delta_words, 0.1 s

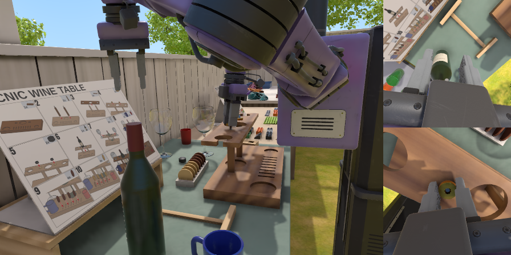R 118 183 815, -13 99 -5, -34 0 94, 26. L -135 28 556, -4 98 21, 99 0 17, 42. Base. Camera 1153, -1 24 97, 100 5 0

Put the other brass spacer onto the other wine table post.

R down 7 close 26 L right 0 B500500500
